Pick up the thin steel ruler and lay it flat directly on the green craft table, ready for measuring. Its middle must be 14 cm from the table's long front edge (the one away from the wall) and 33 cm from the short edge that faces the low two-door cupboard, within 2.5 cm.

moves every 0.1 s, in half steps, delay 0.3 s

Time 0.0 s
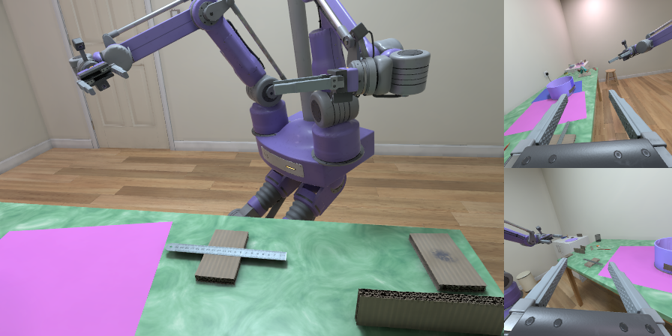C526 R411533451562507422424531442080e462495539 L511531406400507501502511599080e544480490

hold
L496508484500500496500
L488522462501502491495
L484534435501502482500
L483544418502502473491
L484550416501504467500
L485550419502504464491
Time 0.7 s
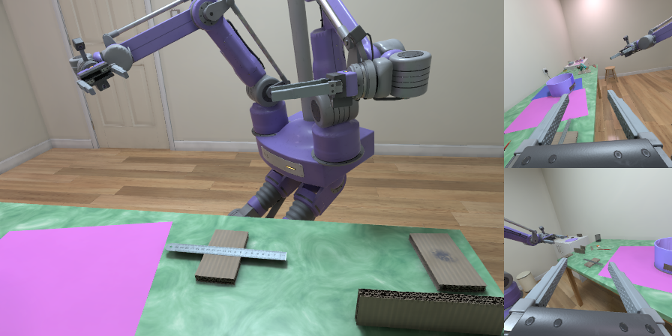C526 R411533451562507422424531442080e462495539 L509536398401514502504511599075e546480483

L485550424502504464500
L487552429500504465493
L488558431500504465500
L486562432502502464500
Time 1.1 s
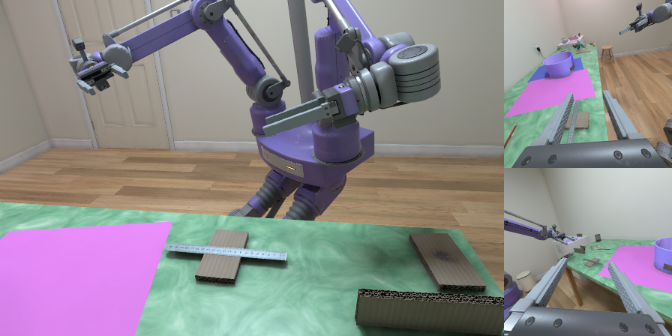C526 R411533451562507422424531442080e462495539 L506545383407536506509507599057e547481473

L482570436500502465500
L478580444499502468500
L477580460501502476500
L475570478501502487500
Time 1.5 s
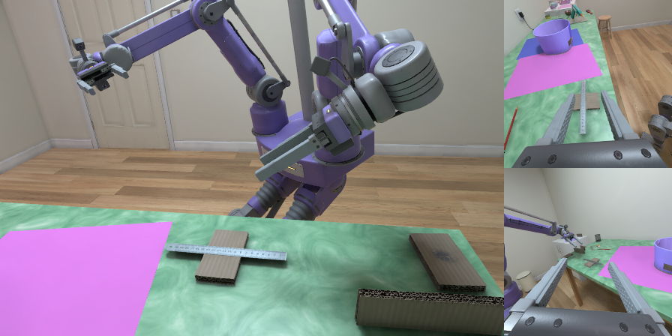C526 R411533451562507422424531442080e462495539 L503559367420559509514503599050e547485460

L482546493500500494500
L493518499
hold
hold
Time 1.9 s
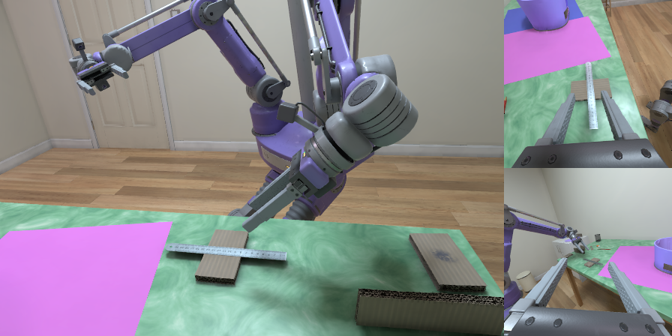C526 R411533451562507422424531442080e462495539 L498575360430570511516500599050e545491448

L500504500
L499522503
L498544505
L499560507
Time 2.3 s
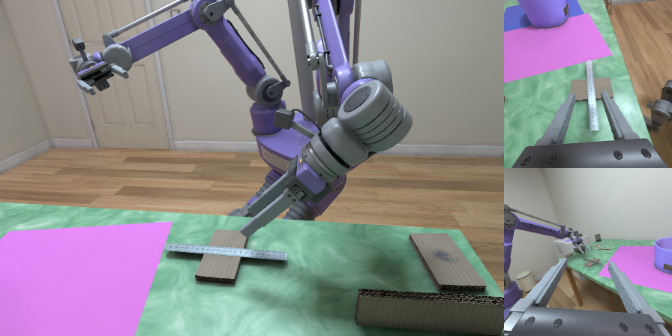C526 R411533451562507422424531442080e462495539 L497576360430571511515500599050e545491448

L499564507502502499500
L498556505
L499542503
L500522500
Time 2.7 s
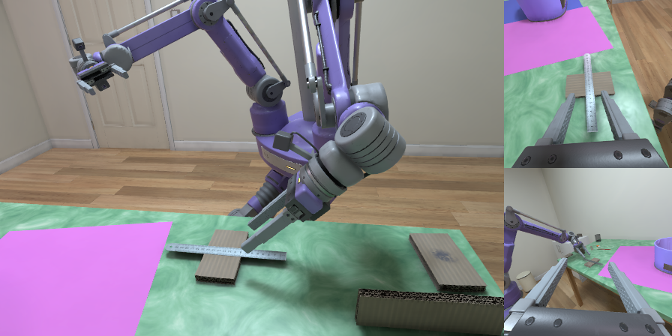C526 R411533451562507422424531442080e462495539 L497586361430570511516500599050e544493445

hold
hold
L500498500500500500460
L500500500500500500460
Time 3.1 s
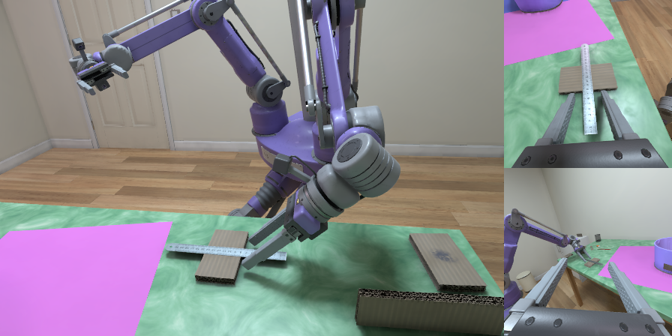C526 R411533451562507422424531442080e462495539 L497594361430571512516500599050e543496440

L500500500500500500460
L500500500500500500460
L500500500500500500470
hold
hold
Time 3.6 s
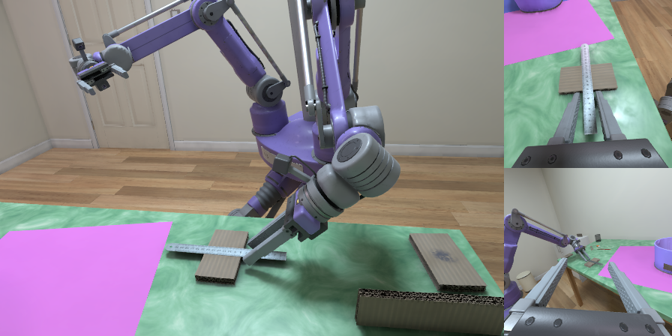C526 R411533451562507422424531442080e462495539 L497594361430571512516500599023e543496440

hold
L504482500500496500500
L510464502500490500500
L519462505500484500500
L529470507498480501500
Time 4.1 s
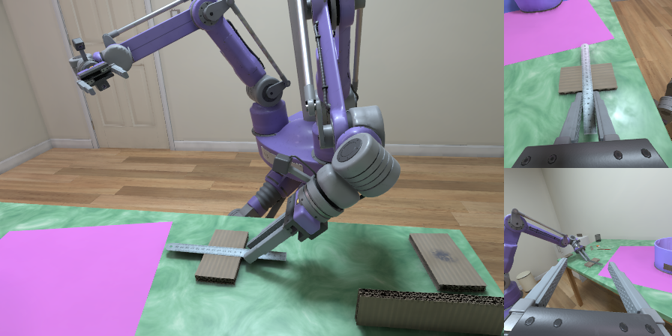C526 R411533451562507422424531442080e462495539 L497592361430571511515500599020e544495441

L521482504498486501500
hold
hold
hold
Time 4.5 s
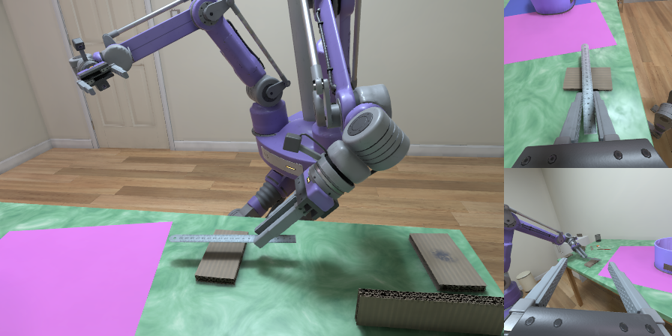C526 R411533451563507422424531442080e462495539 L501586363429571502504500600020e545491448

L510498502500490500500
L520498502500480500500
L525498502500474500500
L525500502500468500500
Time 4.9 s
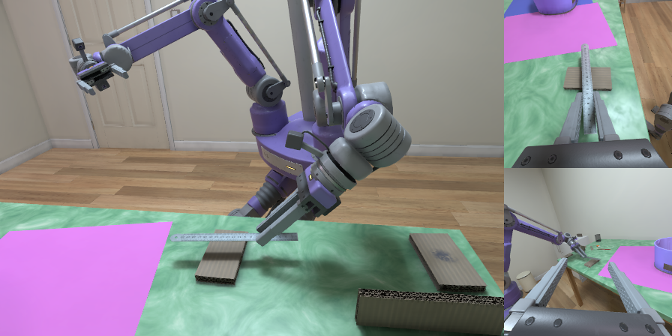C526 R411533451562507422424531442080e462495539 L502586362429571501502500600020e545490449

L525502502500464500500
L522502501500464500500
L522504500500464500500
L522506500500464500500
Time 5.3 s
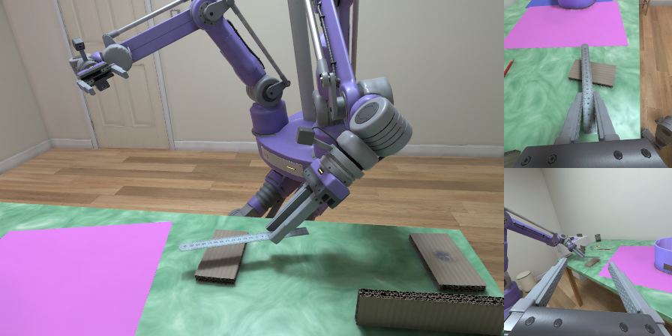C526 R411533451562507422424531442080e462495539 L507586363431571486480500598020e546487455

L522508501500464500500
L522510501500464500500
L522514500500464500500
L522520500500466500500
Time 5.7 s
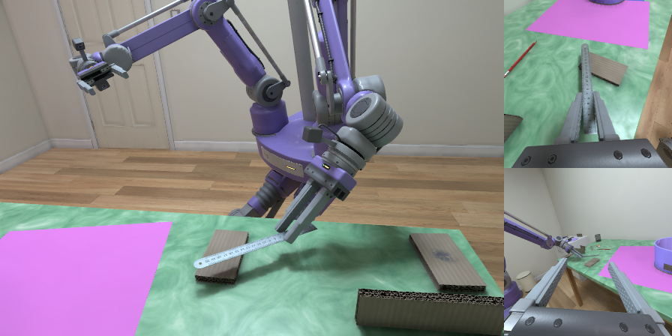C526 R411533451563507422424531442080e462495539 L513587363438570465451500587020e546483465

L518526501499472498500
L513530501499480498500
L509528501500488500500
L504522500
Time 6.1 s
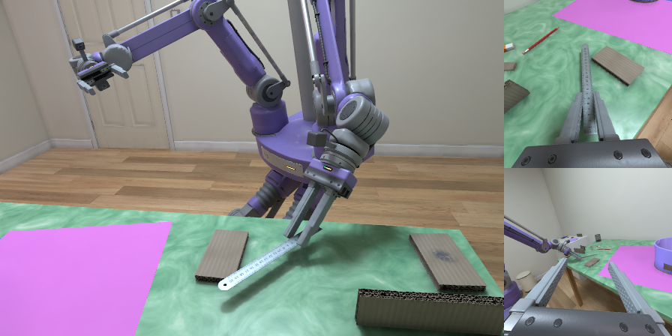C526 R411533451562507422424531442080e462495539 L517590363447570452433500574020e546482468

L500514500502500499500
hold
hold
hold
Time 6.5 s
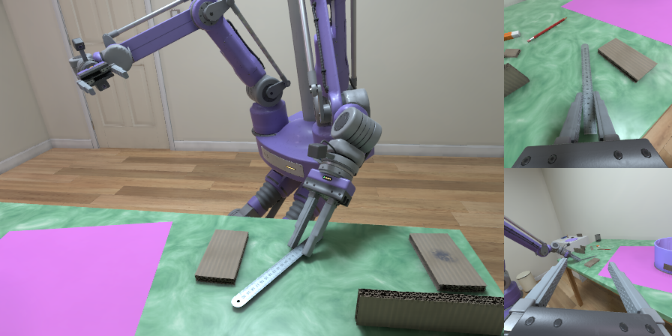C526 R411533451562507422424531442080e462495539 L518596363451570448427500569020e545483466

L500502500500500500514
hold
hold
L497502503
L498486505502502499507
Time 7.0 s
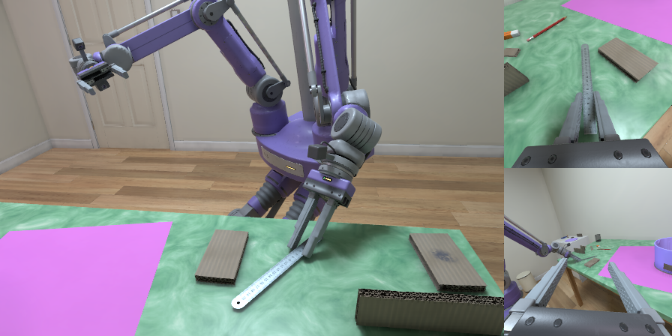C526 R411533451562507422424531442080e462495539 L519596363452570448427500568033e545483465

L503458507
L512430512500500500532
L523414523
L528416531498500501526
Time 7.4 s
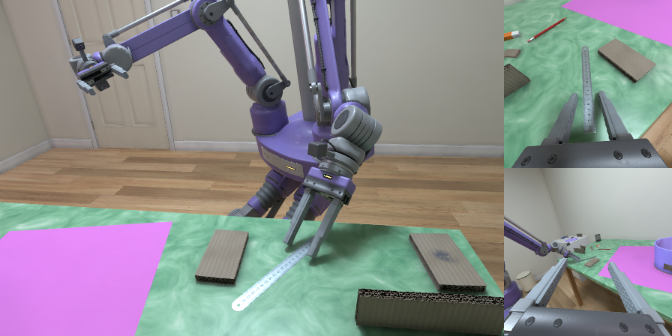C526 R411533451562507422424531442080e462495539 L519593364452571449427500569040e545483467

L532426534
L524448527
L511476511
hold
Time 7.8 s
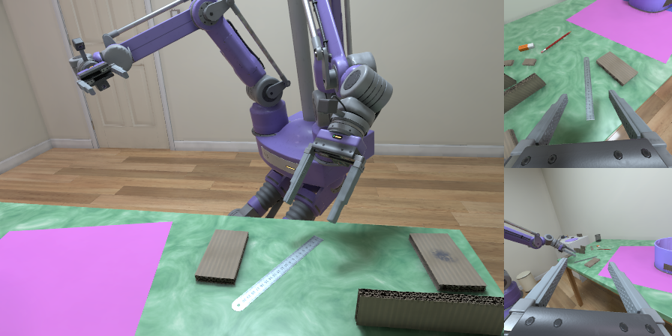C526 R411533451563507422425531442080e462495539 L524576369452571448427500568080e546479485

hold
hold
L501500502
hold
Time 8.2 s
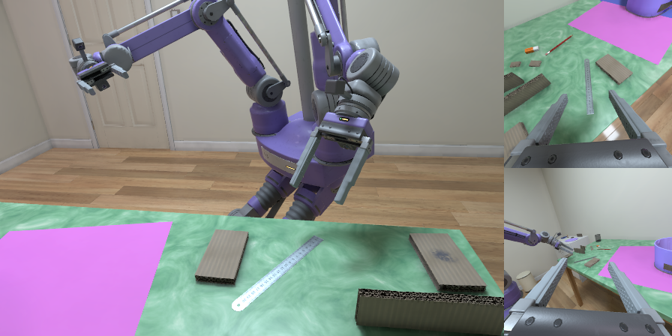C526 R411533451562507422424531442080e462495539 L526571371451570448427500569080e546479493

hold
hold
hold
hold
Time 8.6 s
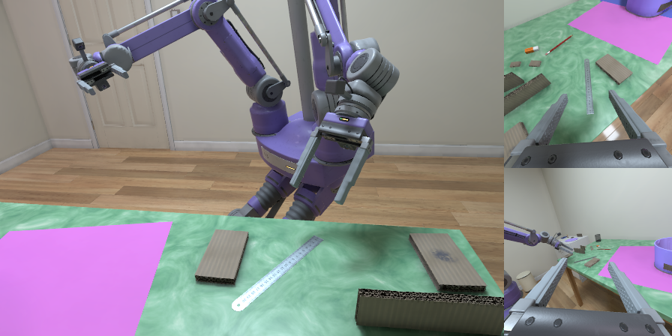C526 R411533451562507422424531442080e462495539 L526571372451570448427500569080e546479493

hold
hold
hold
hold
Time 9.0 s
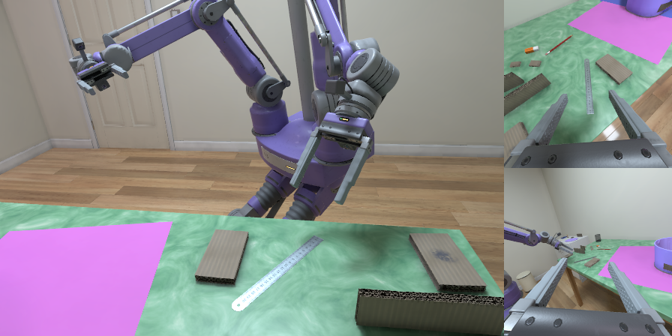C526 R411533451562507422424531442080e462495539 L526571372451570448427500569080e546479493

hold
hold
hold
hold
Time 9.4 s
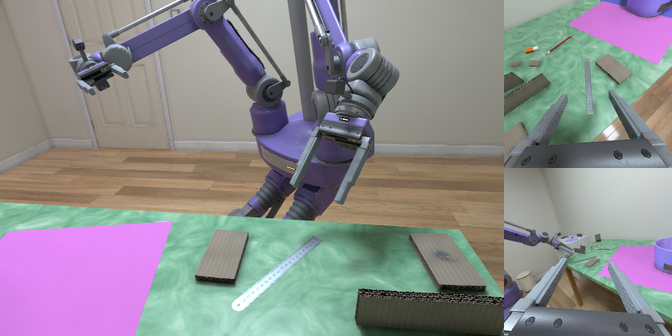C526 R411533451562507422424531442080e462495539 L526571372451570448427500569080e546479493

done
